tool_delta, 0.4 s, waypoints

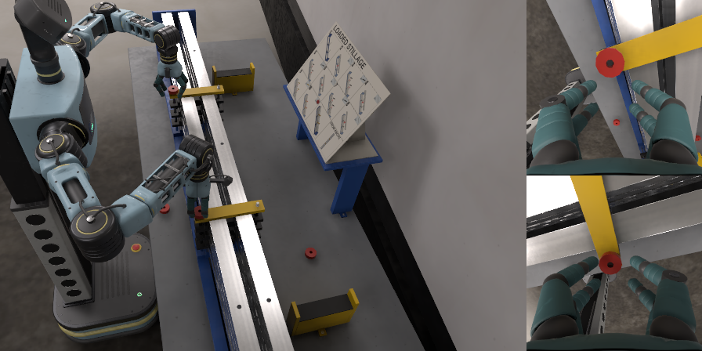R -105 972 757, 0 100 0, 3 0 -100, 41, tips 18 -28 131, 19 29 131, -19 29 131, -19 -28 131. L -261 983 1297, 0 100 0, 100 0 -5, 45, tips 19 30 131, 19 -31 131, -19 -31 131, -19 31 131. Base. Camera 1265, 6 74 67, 100 -8 0

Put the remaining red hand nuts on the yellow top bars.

R505518497500500437499t500500500i500500500m500500500r500500500 L389516520500500451501t500500500i500500500m500500500r500500500 B500500500
